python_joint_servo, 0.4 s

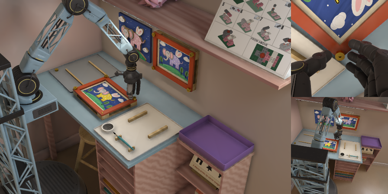R joints 14 34 -4 112 4 34 -60, 642 -178 85, 0 0 -100, 77 64 0, 35, tips 0 -29 175, 30 28 178, 0 28 178, -30 28 178. Torso joints 474. Base. Camera -567 -1775 1482, 52 63 -58, 77 -64 0
arm.servo_j([0.240, 0.601, -0.068, 1.955, 0.061, 0.589, -1.042])
arm.gripper.move(0.035)
arm.move_thumb(0.000, -0.029, 0.175)
arm.move_index(0.030, 0.028, 0.178)
arm.move_middle(0.000, 0.028, 0.178)
arm.move_ring(-0.030, 0.028, 0.178)
torso.move(0.474)
base.move(0.000, 0.000, 0.000)

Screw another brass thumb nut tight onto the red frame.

arm.servo_j([0.435, 0.605, 0.154, 1.951, -0.162, 0.601, -1.692])
